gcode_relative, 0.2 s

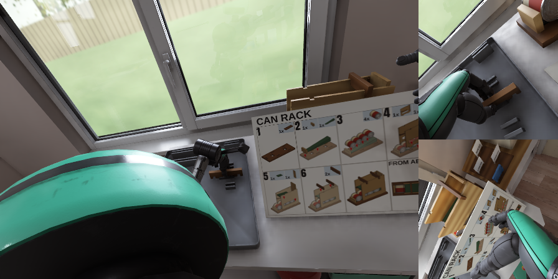R 619 216 341, -39 79 -47, 65 -12 -75, 96, tips 15 -12 123, 21 106 124, 4 106 125, -13 107 122, -28 104 102. L 342 556 31, -3 1 -100, -53 -85 0, 8, tips 15 -34 124, 25 -56 126, 6 -56 125, -10 -41 59, -21 -40 53. Base. Head 63 27. Camera 168 82 520, 26 80 -54, 86 -45 -25

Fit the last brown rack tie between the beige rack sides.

T2 G91 G1 X3.8 Y-0.2 Z16.1 A0.1 B0.4 C-2.3 S0.0
T2 M100 (ring) 0.1 -0.8 -1.5
T2 M100 (little) -0.3 -0.7 -1.5
